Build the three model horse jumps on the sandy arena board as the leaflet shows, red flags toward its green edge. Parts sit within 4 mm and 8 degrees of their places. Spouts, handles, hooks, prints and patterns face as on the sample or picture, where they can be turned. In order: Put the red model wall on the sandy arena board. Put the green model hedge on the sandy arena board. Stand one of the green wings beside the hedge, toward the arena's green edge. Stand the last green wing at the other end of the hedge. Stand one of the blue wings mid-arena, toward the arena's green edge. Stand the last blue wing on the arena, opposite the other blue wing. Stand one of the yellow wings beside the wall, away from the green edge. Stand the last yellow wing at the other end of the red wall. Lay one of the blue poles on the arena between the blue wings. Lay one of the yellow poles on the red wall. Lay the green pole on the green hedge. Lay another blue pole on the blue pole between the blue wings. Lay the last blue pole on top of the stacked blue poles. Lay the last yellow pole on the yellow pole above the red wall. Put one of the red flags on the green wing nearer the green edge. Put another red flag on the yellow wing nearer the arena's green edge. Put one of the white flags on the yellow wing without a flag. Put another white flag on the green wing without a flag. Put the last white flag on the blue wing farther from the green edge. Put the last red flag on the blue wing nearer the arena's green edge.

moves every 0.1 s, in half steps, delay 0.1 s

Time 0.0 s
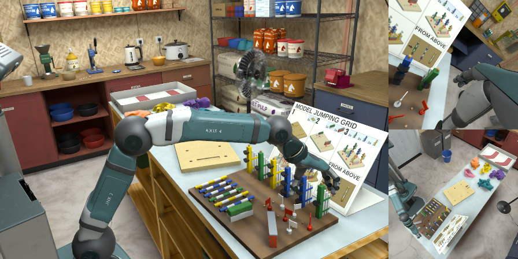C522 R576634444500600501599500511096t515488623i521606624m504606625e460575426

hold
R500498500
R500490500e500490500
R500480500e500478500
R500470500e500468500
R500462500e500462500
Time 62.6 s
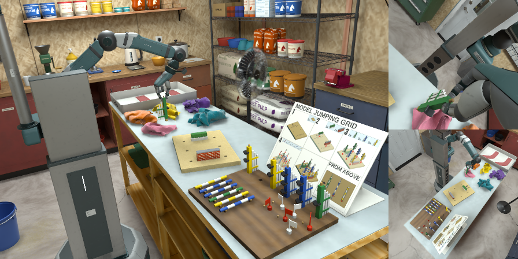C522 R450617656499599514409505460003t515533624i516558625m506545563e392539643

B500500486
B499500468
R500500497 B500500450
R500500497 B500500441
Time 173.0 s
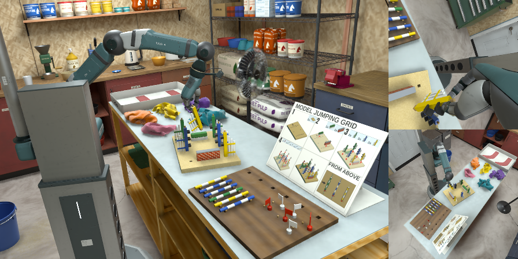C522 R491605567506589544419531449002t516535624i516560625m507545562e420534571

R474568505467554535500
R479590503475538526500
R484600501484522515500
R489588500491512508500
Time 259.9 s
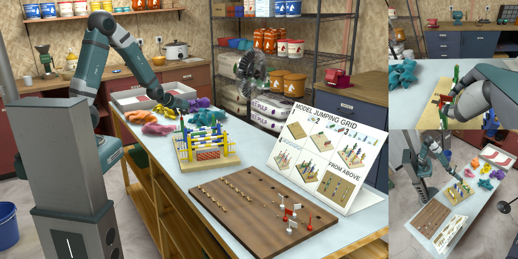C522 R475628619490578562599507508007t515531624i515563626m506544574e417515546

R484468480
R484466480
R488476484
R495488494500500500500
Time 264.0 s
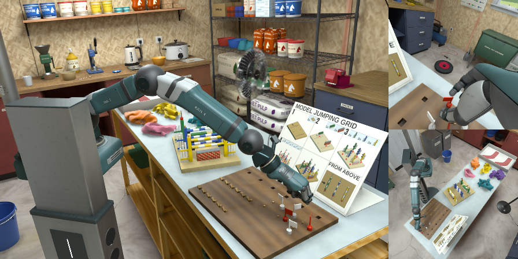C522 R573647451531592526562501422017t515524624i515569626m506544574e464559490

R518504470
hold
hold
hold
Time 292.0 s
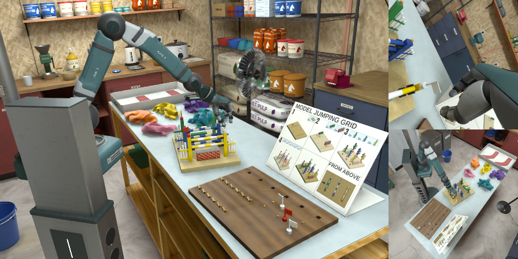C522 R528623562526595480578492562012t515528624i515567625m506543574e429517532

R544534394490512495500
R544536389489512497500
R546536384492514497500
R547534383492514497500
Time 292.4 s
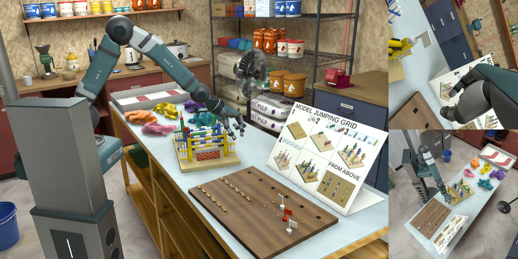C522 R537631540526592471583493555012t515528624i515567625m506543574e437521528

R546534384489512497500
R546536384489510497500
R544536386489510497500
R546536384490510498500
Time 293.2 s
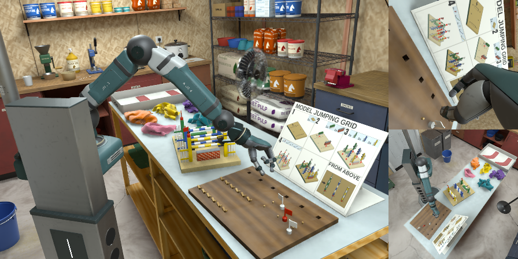C522 R555645495523587456591498542012t515528624i515567625m506543574e456536512

R532524419492504500500
R522516441494504500500
R511508468
hold
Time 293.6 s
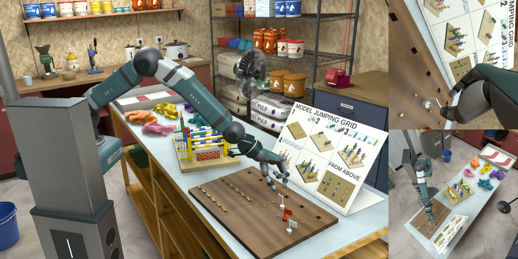C522 R562650477520584450592500538012t515528624i515567625m506543574e461545505

hold
hold
R500514500
R500530500499500499500
R500538500
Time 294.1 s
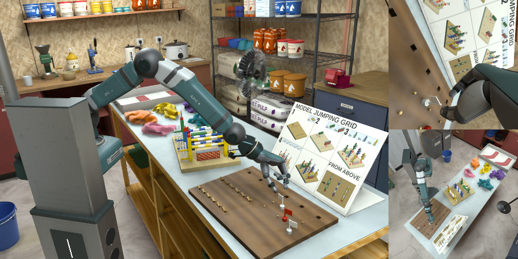C522 R562651477521584450592500538012t515528624i515567625m506543574e462546504

R500534500
R500520500
hold
hold
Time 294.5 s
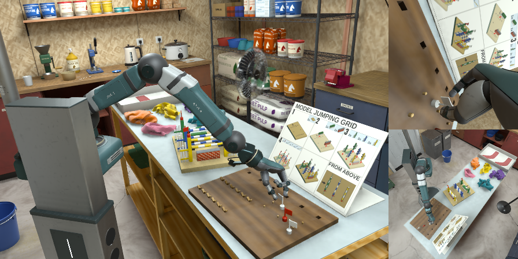C522 R562658477521584450592500538012t515528624i515567625m506543574e464550503

Rt500505500i500496500
hold
Rt500505500i500496500
Rt500505500i500496500
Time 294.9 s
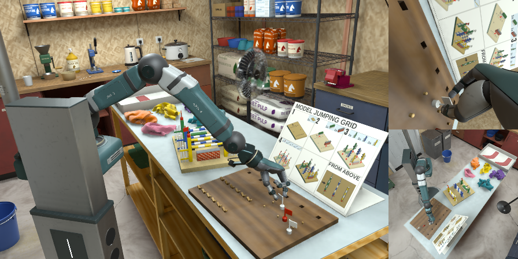C522 R562658477521584450592500538007t515531624i515564625m506543574e464550503

Rt500504500i500496500
Rt500505500i500496500
Rt500505500i500496500
Rt500505500i501496500
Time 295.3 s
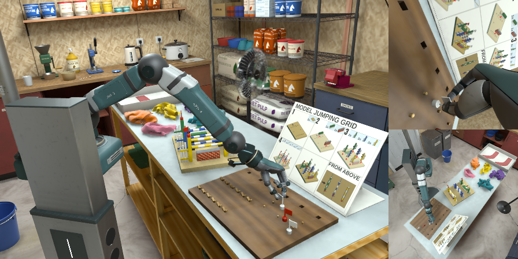C522 R562658477521584450592500538001t515536625i516560625m506543574e464550503

Rt500505500i501495500
Rt500504500i501495500
Rt500503500i500495500
Rt500504499i500498499
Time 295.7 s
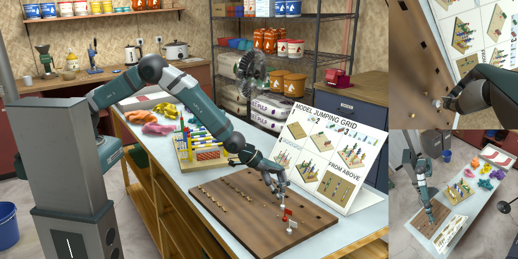C522 R562658477521584450592500538000t515541625i516555626m506543574e464550503

Rt501508497i501494497m500500497
Rt501510496i501493497
Rm500500497
R500496500i501492497m500500497
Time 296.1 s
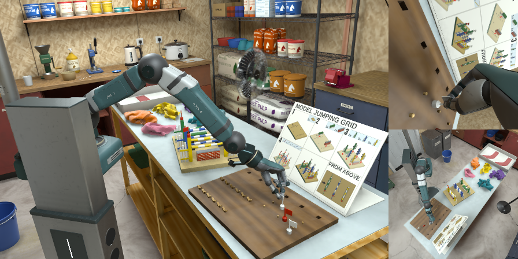C522 R562658477521584450592500538000t515543624i516555625m506543572e464550503

R501480501t501507498m500500497
R500458503m500500497
R498436504
R497420508500498500500t501508497m500500497
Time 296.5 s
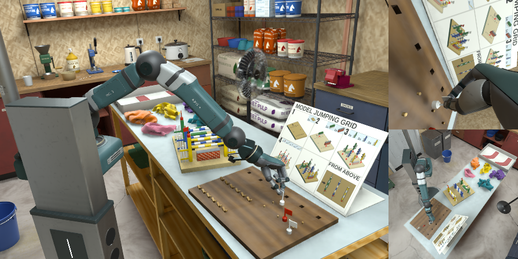C522 R562652477521584450592499538000t515542624i516554625m506544569e463548504

R495400513
R492388521500496500500
R484394545500494500500m500500497
R476414571501490501500
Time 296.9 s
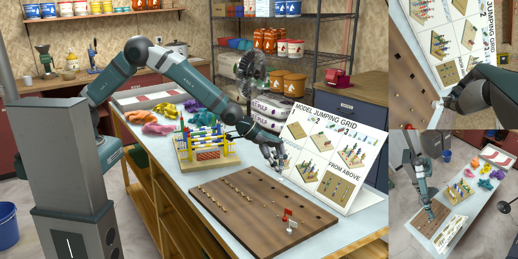C522 R561631481523583450591499540000t515542624i516554625m507544566e455536507

R468448595500486500500
R463480610500482500500m500501498
R460496619501482499500
R460498622503482500500
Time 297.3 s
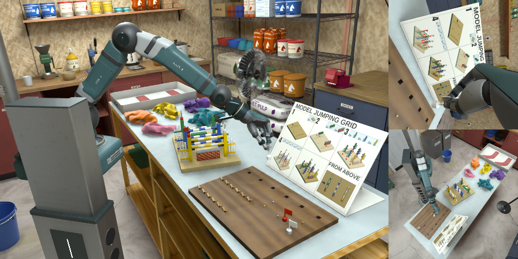C522 R554622501528584453586499550000t515542624i516554625m507544563e445526514

R458500623503480500500
R458502623501478499500
R460502622501478499500
R461500623501478501500
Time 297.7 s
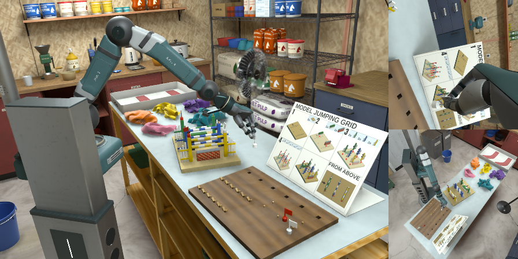C522 R546622526536584459578497562000t515542624i516554625m507545563e439521522

R460500624501478501500
R460500624503478500500
R458502623503476500500
R458500623501476499500
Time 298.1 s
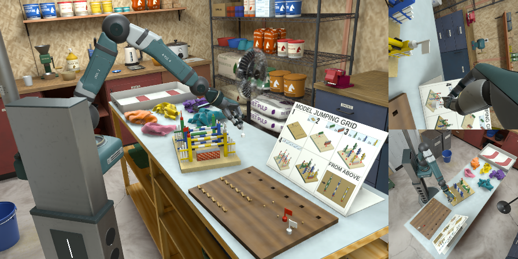C522 R537622551542584466567497574000t515542624i516554625m507545563e434519529

R458500623503476500500
R460500624503476500500
R458500626503476500500
R457500624503476500500
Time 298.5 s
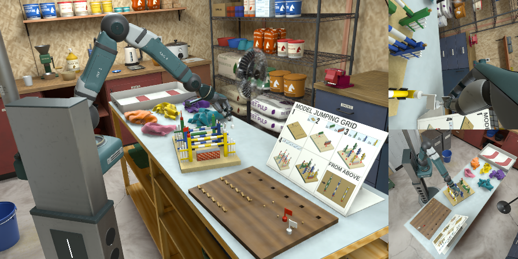C522 R529622576548584474553496585000t515542624i516554625m507545563e431518536

R458500623503478500500
R458500623503478500500
R458500623503478500500
R457500621503478500500
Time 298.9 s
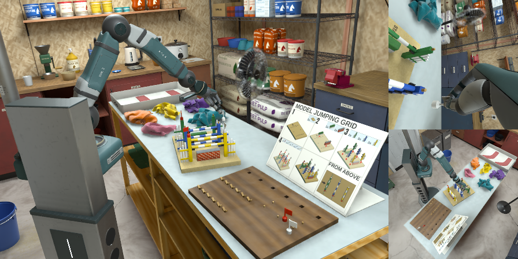C522 R521622602551584484539495592000t515542624i516554625m507545563e430520544

R458500617503480500500
R462500609503482500500
R468500589501484499500
R476500566500488500500
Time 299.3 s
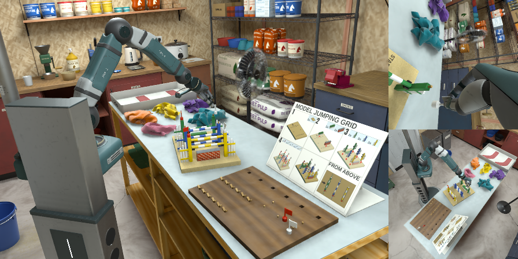C522 R513622625553585492525494597000t515542624i516554625m507545563e429523553

R486500535
hold
R497498503
hold
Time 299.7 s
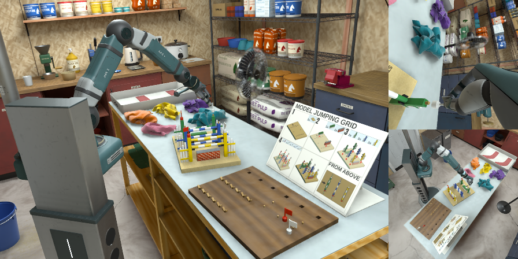C522 R511622631553585494522494597000t515542624i516554625m507545563e429525556

hold
hold
R500508500503502500500
R501518501504502499500
R503520500
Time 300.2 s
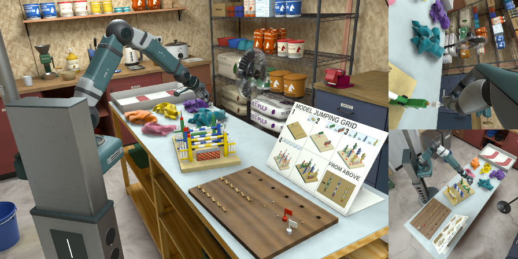C522 R511622631553585494522493597000t515542624i516554625m507545563e429525556

R501516499
R499516499
R500514500
R500508500
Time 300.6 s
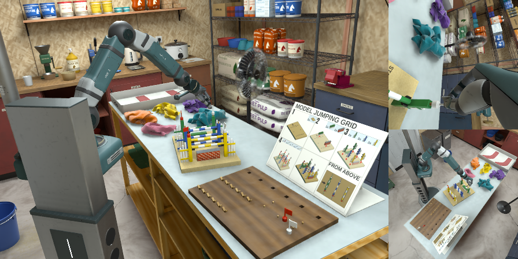C522 R511626631553585495522492597000t515542624i516554625m507545563e431526558

R500502500
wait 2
Rt501506498i501494498
Rt500502499i500498499
Rt500499500i500501500
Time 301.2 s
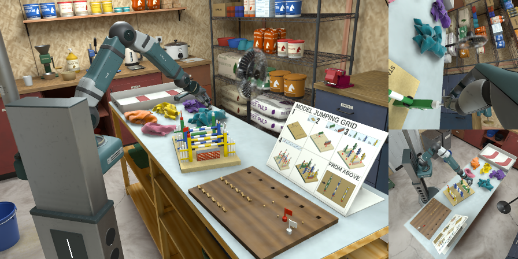C522 R511627632553584495522492597000t515542624i516554625m507545563e431527558

Rt500497500i500503500
Rt500495500i499505500
Rt500490500i499509500m500499505
Rt500492500i499505500m500499504
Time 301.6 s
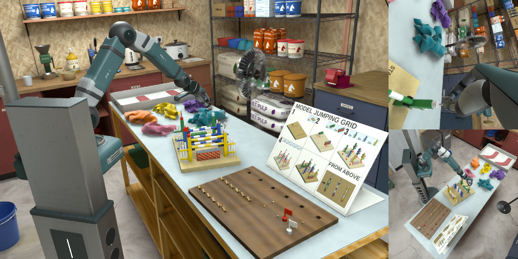C522 R511627632553584495522492597000t515540624i516557625m507545563e431527558

Rm500499508
R500502500
R492512500
R483520499500498500500m500500502
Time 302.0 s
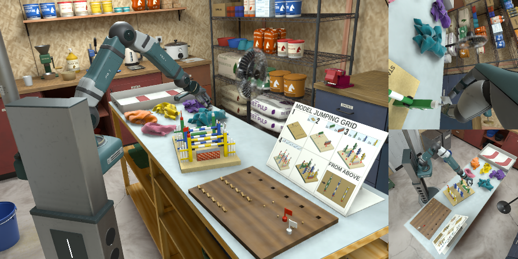C522 R511627632553584495522492597006t515532624i515563625m507543570e431527558

R485516492m500500502
R488506484500500500500
R492500480500502500500m499500502
R498498483
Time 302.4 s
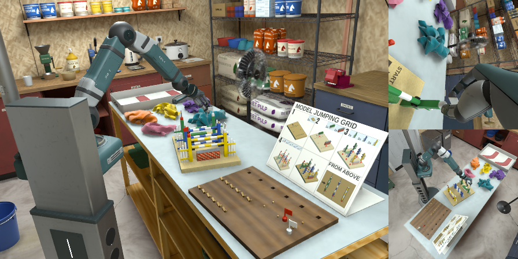C522 R508630630553584495522492597006t515531624i515563625m507543572e431526558

R499500496
R497500503
R499500496
R502500482500502500500
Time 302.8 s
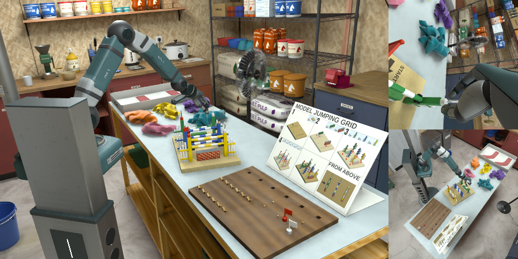C522 R507630628553584495522492597006t515531624i515562625m506543574e430526557

R507500478500504500500
R509500483500504500500
R503500494
R496500498500500500500
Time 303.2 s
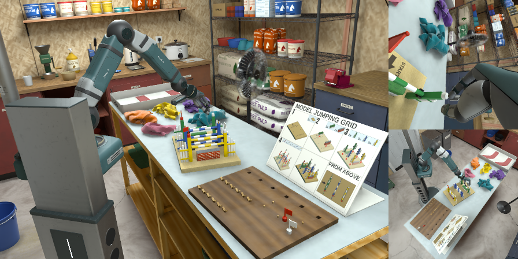C522 R508630625553584494524492597006t515531624i515562625m506543574e430525556

R502498496
R512498489500504500500
R519500488
R519500494500504500500
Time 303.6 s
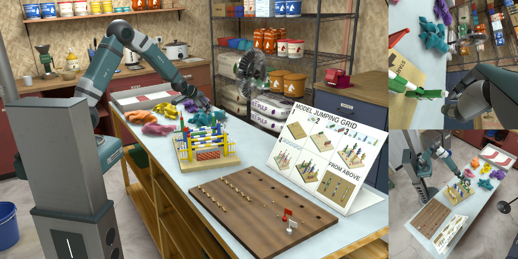C522 R509630624553584494525491596006t515531624i515562625m506543574e430525555

R511500498
R503500497
R496492498
R490480501500498500500
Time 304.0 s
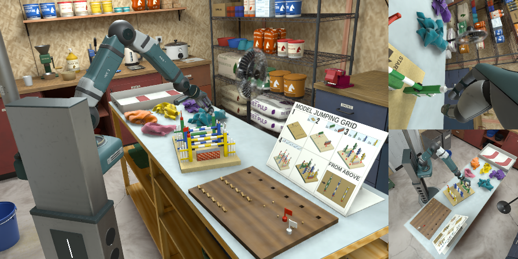C522 R511630623553585493527491596006t515531624i515562625m506543574e431525555

R490462501
R496452501
R499466501
R500488500
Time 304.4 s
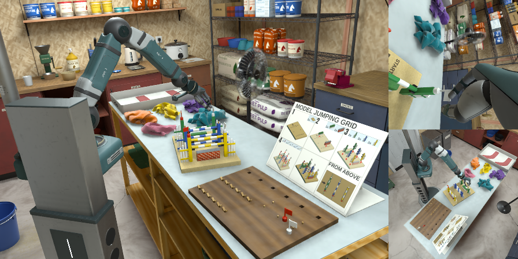C522 R510624623553584493526491596006t515531624i515562625m506543574e428522552

hold
hold
R508500473500504500500t500493500i500506500
R515500445499508499500i500507500
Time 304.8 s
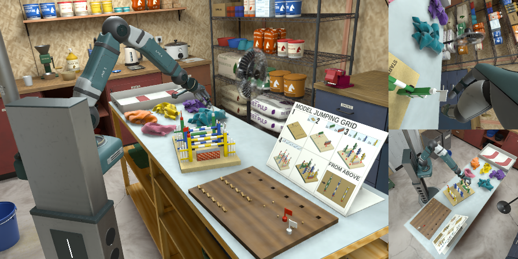C522 R510621623553585493526491596006t515531624i515562625m506543574e427521552

R525500417499512499500
R531500398497516497500
R536500385497518497500
R536502380496520498500
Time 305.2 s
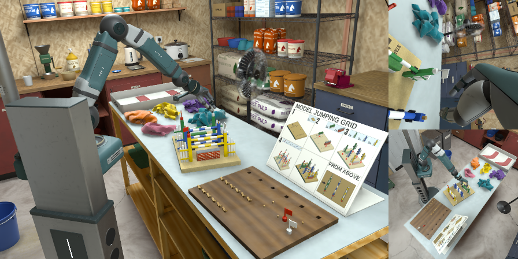C522 R514621607553584488534492594016t515525624i515569625m506543574e427519546

R539500377496522498500
R539500377497522497500
R539500377497522497500
R539500374496522498500
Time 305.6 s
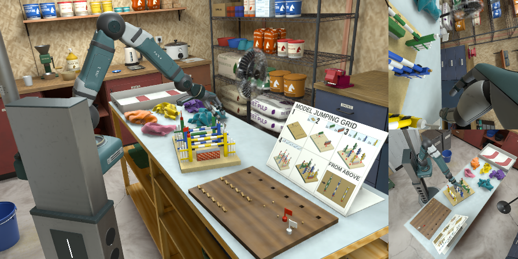C522 R522621582552583479547493588017t515525624i515569625m506543574e427517538

R539500374496522498500
R539500374496522498500
R539500374496522498500
R539500374496522498500
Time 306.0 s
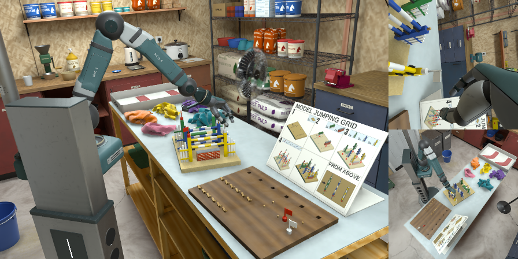C522 R529622557549581468561494579017t515525624i515569625m506543574e428516531

R538500376496522498500
R539500374496522498500
R538500373496522498500
R538500373496520498500
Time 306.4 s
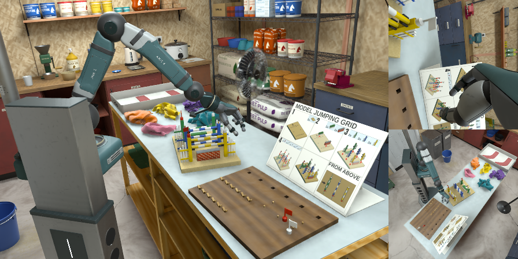C522 R537621532544580459573496568017t515525624i515569625m506543574e432517525

R538500376496520498500
R538500376496520498500
R536500374494518500500
R538500373494518500500
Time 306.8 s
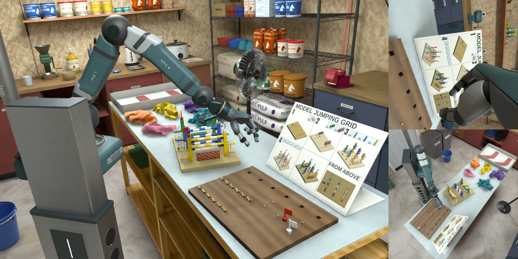C522 R544622509538579451581497558017t515525624i515569625m506543574e437520517

R538500376496518498500
R538500376496518498500
R536500377494516500500
R536500377494514500500
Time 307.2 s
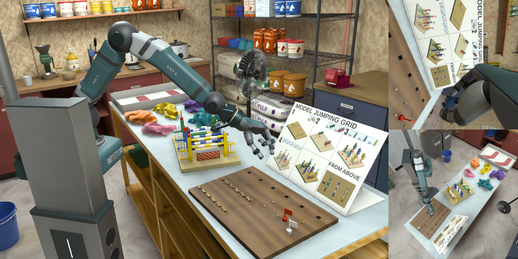C522 R553622480531577444589498546017t515525624i515569625m506543574e444526509

R536504377494514500500
R535514381496514498500
R530546399496512498500
R523578422497508500500
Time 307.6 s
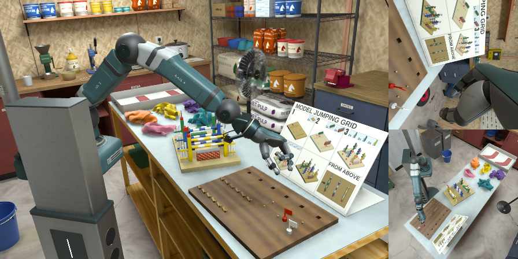C522 R560623455524575438593500536017t515525624i515569625m506543574e451534499

R515600451497504500500
R508604473
R503588489499500499500
R502566496
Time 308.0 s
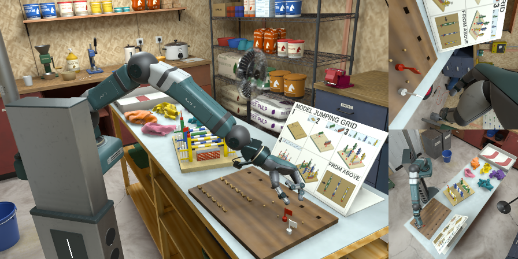C522 R563641442521574436595501532017t515525624i515569625m506543574e460548492

R501534499
R500512500500500500500
hold
hold
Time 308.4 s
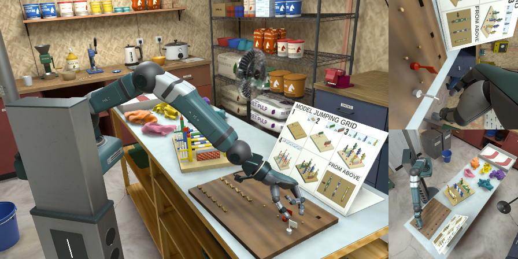C522 R564650441521574436595500532017t515525624i515569625m506543574e462554490

R500516503
R500532506501500499500
R500538503
R500534500
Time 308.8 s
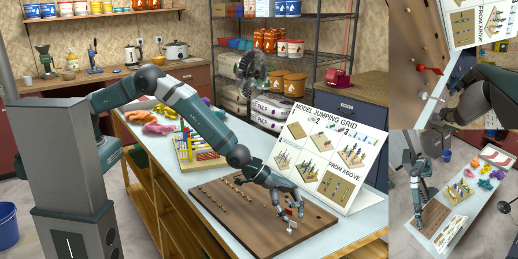C522 R564654442521574436595500532017t515525624i515569625m506543574e463556490

R500520500
R500506500
hold
Rt500505500i500496500
hold
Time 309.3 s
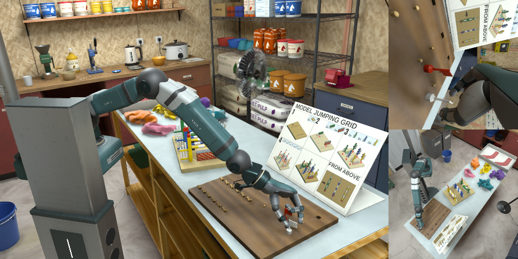C522 R564658442521574436595500532017t515525624i515569625m506543574e465559490

Rt500505500i500496500
Rt500504500i500496500
Rt500503500i500496500
Rt500503500i500496500
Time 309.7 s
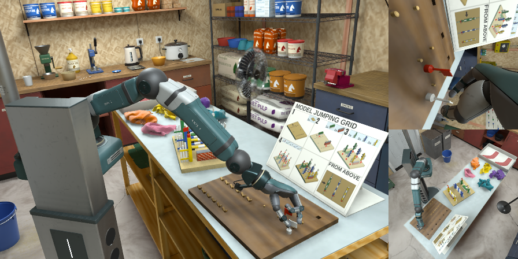C522 R564658442521574436595500532009t515530624i516565625m506543574e465559490

Rt500503500i500495500
Rt500504500i500495500
Rt500504500i500495500
Rt500504500i501495500
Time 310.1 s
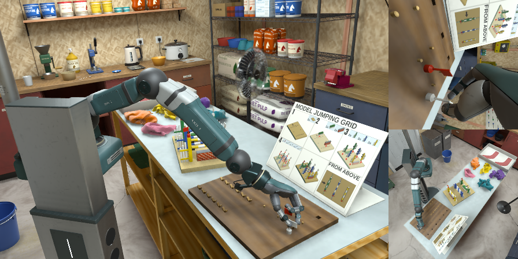C522 R564658442521574436595500532003t515534624i516560626m506543574e465559490

Rt500504500i501495500
Rt500504500i501495500
Rt500504500i500495500
Rt500504500
